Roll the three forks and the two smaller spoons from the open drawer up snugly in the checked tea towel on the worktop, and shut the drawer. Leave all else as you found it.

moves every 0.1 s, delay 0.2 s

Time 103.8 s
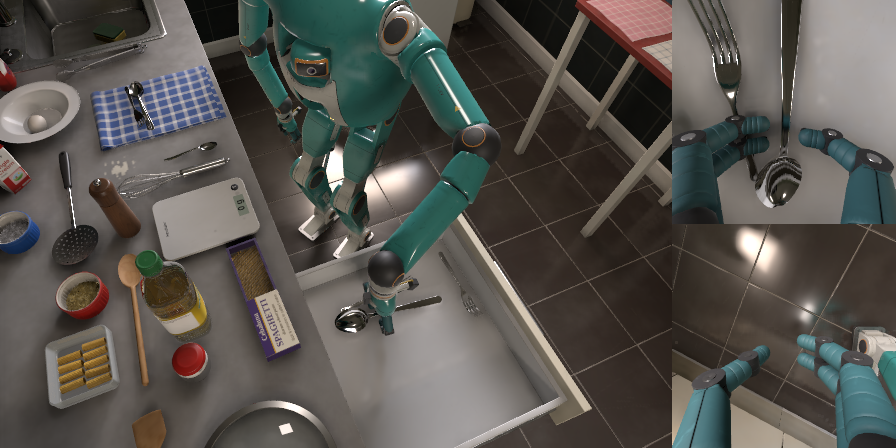C557 R449876605502597523579512439030t500476646i512522647m488522647e429746587 L524763356500600500529500404028t500523629i512478631m488478630e568675408

Li500505500
Lt500497500i500505500m500505500
Lt500497500i500505500m500505500
Lt500497500i500505500m500505500
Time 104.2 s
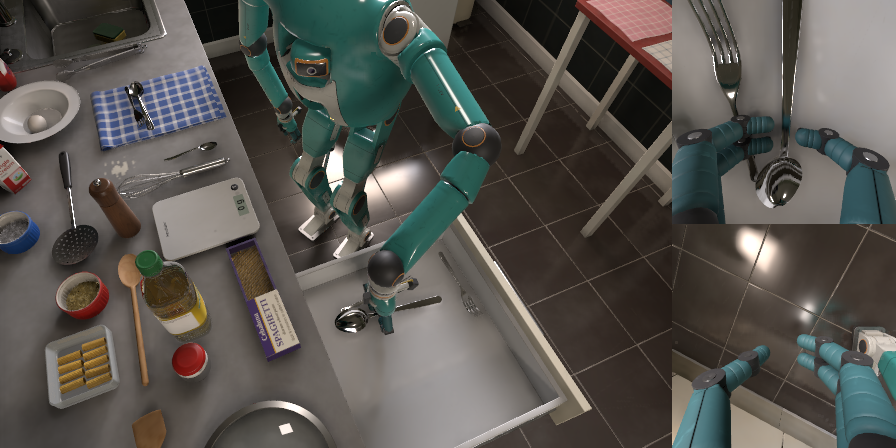C557 R449876605502597523579512439030t500476646i512522647m488522647e429746587 L524763357500600500529500404019t500519629i512484631m488483630e568675408

Lt500496500i500505500m500505500
Lt500496500i500505500m500505500
Lt500496500i500505500m500505500
Lt500496500i500506500m500505500
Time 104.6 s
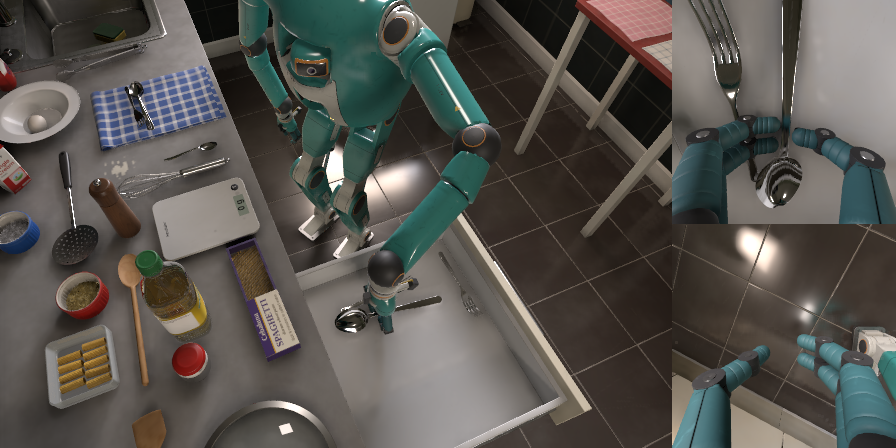C557 R449876605502597523579512439030t500476646i512522647m488522647e429746587 L524763357500600500529500404008t500515630i512490631m488489631e568675408

Lt500500499i500501499m500501500
Lt500498498i500502498m500501499
Lt500496497i500503497m500502498
Lt500495497m500503498
Lm500503498
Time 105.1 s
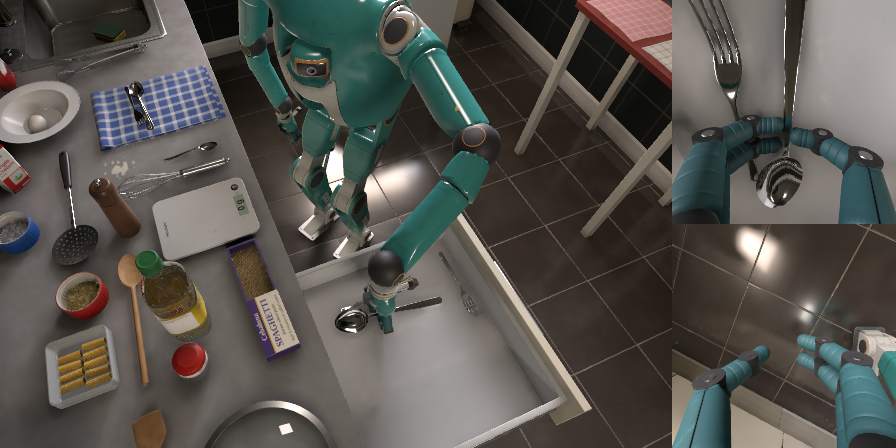C557 R449876605502597523579512439030t500476646i512522647m488522647e429746587 L524763357500600500529500404006t500514629i512492631m488491631e568675408

Lt500495498i500505498m500504498
hold
hold
Li500504498m500504498
hold
